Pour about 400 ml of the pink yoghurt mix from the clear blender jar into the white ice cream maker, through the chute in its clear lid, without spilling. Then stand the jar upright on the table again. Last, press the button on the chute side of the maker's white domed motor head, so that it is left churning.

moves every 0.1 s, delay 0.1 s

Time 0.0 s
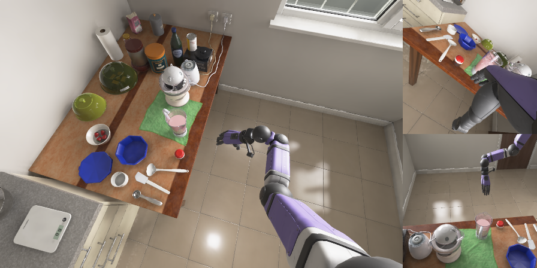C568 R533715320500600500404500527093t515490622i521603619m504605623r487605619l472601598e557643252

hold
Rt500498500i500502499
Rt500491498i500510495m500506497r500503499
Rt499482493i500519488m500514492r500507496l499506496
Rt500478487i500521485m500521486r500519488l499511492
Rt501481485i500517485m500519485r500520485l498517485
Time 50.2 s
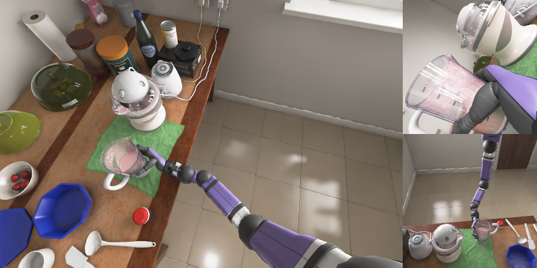C567 R426657293409474468467501594093t511487621i522607618m503601622r488603619l472603597e537644234

Rt500497498i500503498m500503500r500501500l500504497
Rt500497498i500506497m500505500r500506498l500505497
Rt502491494i500510492m501515492r500517491l499510492
Rt501487492i499513489m501517489r500519488l498513487
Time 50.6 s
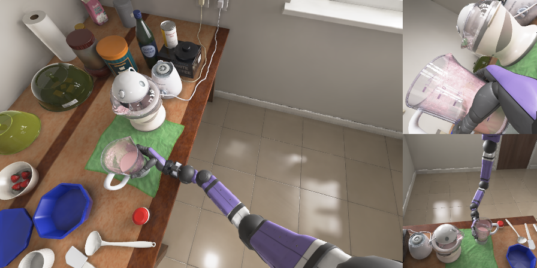C567 R426657293409475468467501594093t511483619i522611616m502605622r488606619l472607595e537644234

Rt502489491i499509492r500512492l498510490
Rt502495495i500504496m501508494r500505495l499504496
Rr500502497
Rt501501500
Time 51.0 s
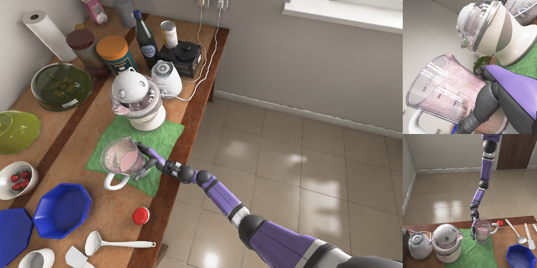C567 R426657293409475468467501594093t514469610i521623606m503622611r488623608l470619583e537644234

Rt501501499
R505499500t501501499
R512498499500500499500
R523497498
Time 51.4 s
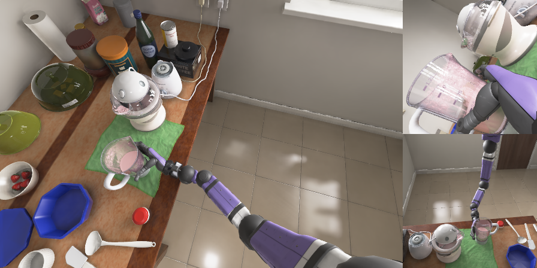C567 R427657293409475468467501594093t514470610i522623606m504624610r488625606l470618584e538644233

R532495495
R538491492
R541487489501500500500
R539483488503501499500
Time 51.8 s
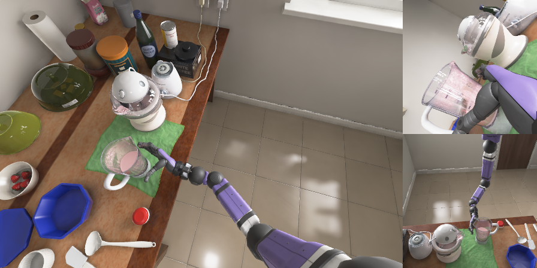C567 R439655291408476469467502594093t514472611i522623606m504624610r488625606l470618584e545645225

R533479488507503498500
R522474492515506495500
R512470496523510491500
R506467499527512489500
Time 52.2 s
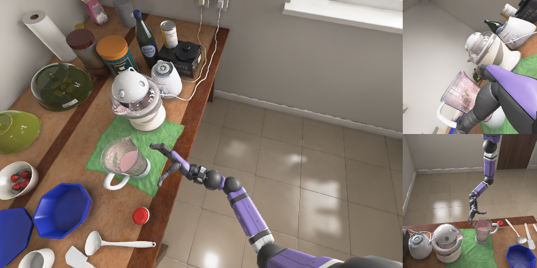C567 R453646286406483471472492596093t514472611i522623606m504624610r488625606l470618584e550643212

R505466500527512489500
R503466504527511489500
R499466509527511488500
R494467514527511488500
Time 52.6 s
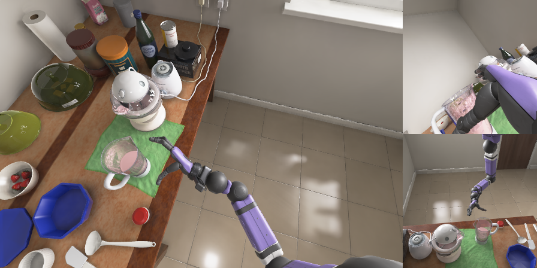C567 R455633287401509486483459590093t514472611i522623606m504624610r488625606l470618584e554642206

R490468518526512488500
R485471523526512487500
R481474527525512485500
R477478532524512484500
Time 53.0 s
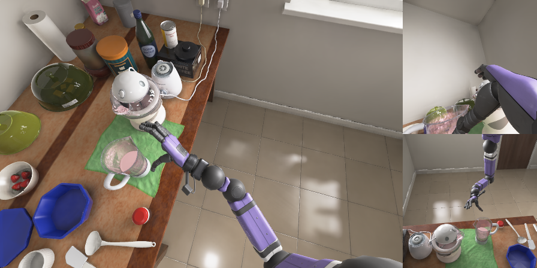C567 R451621295405528509486430571093t514472611i522623606m504624610r488625606l470618584e553643211

R473481535523513482500
R471482538522513481500
R469482539520513480500
R467486542518513477500
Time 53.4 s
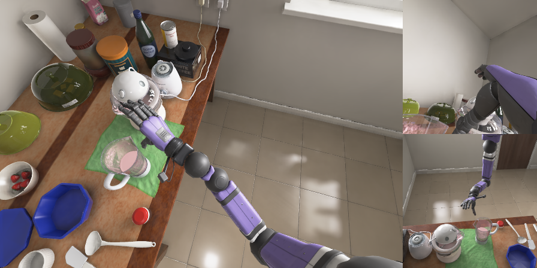C567 R441613311418544537476415547093t514472611i522623606m504624610r488625606l470618584e544644226

R465491543515513475500
R465499545512512473500
R467506541508510473500
R476508530505506478500
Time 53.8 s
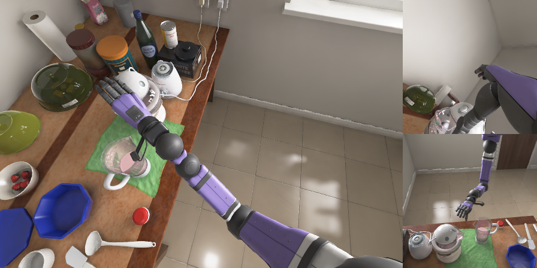C567 R428610330445557561454418534093t514472611i522623606m504624610r488625606l470618584e526641243

R486506518502503486500
R495505508
R498502502500501498500
hold
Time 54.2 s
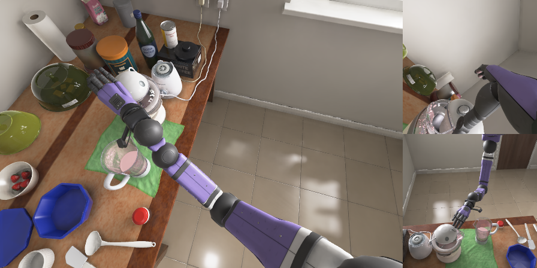C567 R421612339462565566439429534093t514472611i522623606m504624610r488625606l470618584e515636250

hold
hold
hold
R501501500
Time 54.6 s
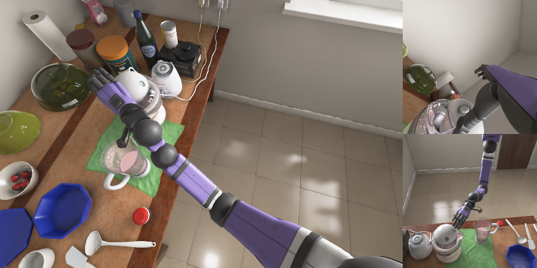C567 R421613339463565566438429535093t514472611i522623606m504624610r488625606l470618584e514636250

hold
R501501500
hold
hold
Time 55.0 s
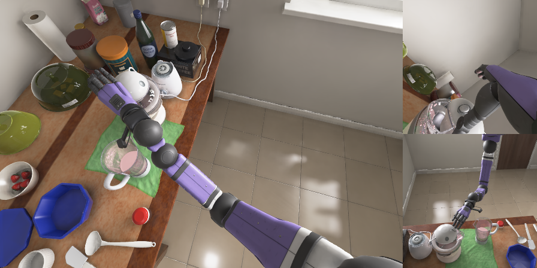C567 R422613339462565566438429535093t514472611i522623606m504624610r488625606l470618584e515637250

hold
Rt507502502i500501499m500501500
Rt536524508i501506496m500506499r499502500
Rt560555501i503511492m500514496r498504498l498501499
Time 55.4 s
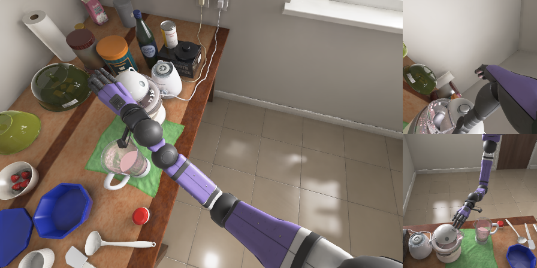C567 R422613339462565566439429535093t516472611i522623606m504624610r488625606l470618584e515637250

Rt559585481i504513490m500519491r496512491l495501498
Rt525597462i504509492m500517490r496511491l492502497
Rt485583461r497512490l492502497
Rt473549477i501503497r498504496l495501498
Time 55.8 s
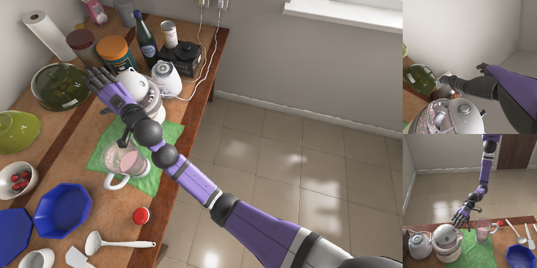C567 R422613339462565566439429535071t587554597i526636596m504644602r484635599l465620583e515637250

Rt480518494i499498503
Rt490496507i493478519m500485513r500490509l499499501
Rt490480513i491447529m500433523r502454523l502479517
Rt481466511i493423521m501403503r506412508l510441520
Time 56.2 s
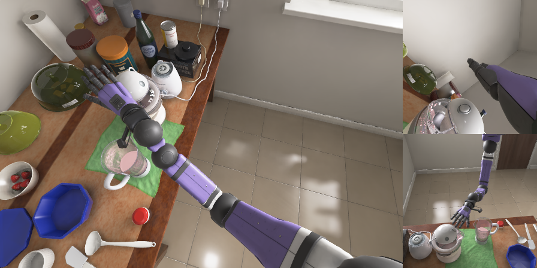C567 R422613339462565566439429535024t560600577i524633600m504645602r483637597l460621581e515637250

Rt470457501i497438508m502410474r508408477l517421498
Rt472464494r506440467l516434475
Rt480476493l513469472
Rt492490496i500496499m501495491r501495492l507492487
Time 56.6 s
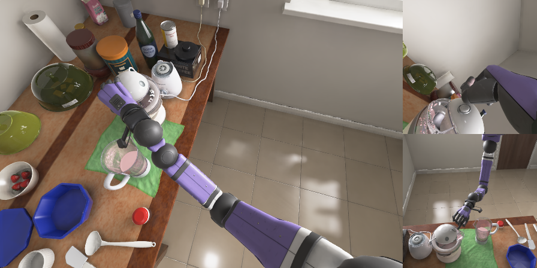C567 R422613339463565566439429535000t532557585i517557621m505541595r490538592l474541589e515637250

Rt496497497r501496492l502497494
R501501501t498498498i500497499l501498496
R502502502i500497499r500498495
R503504503i501496499r500500498
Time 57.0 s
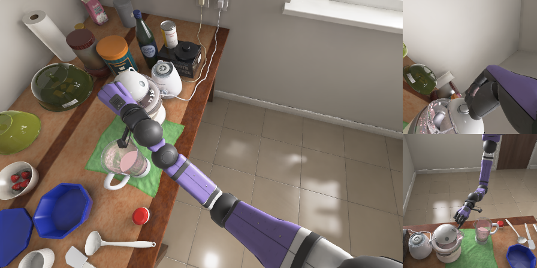C567 R422613339462565566439429535000t522546581i517553620m506536587r491531580l480532573e515637250

R503504504
R503504504
R503504503
R503504503
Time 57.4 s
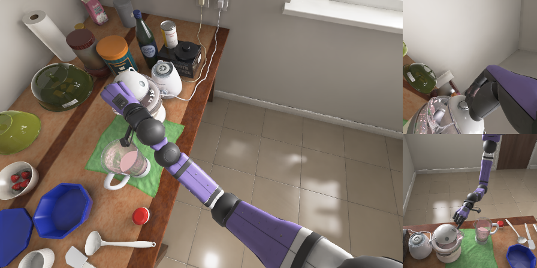C567 R423615341462565566439429535000t522545580i518550619m506536586r491531578l480532571e516637250

R503504504
R503503504
R503503503
R502503503
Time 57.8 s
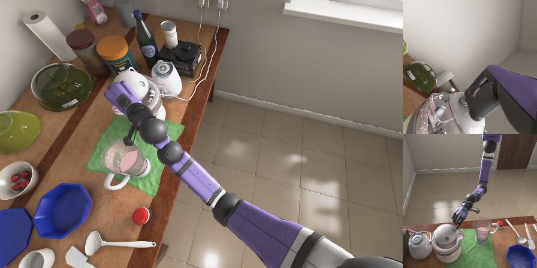C567 R424616342463565566438429535000t522545580i518550619m506536586r491531578l480532571e517637250

R501504505
R501504505
R501503504
R501503503
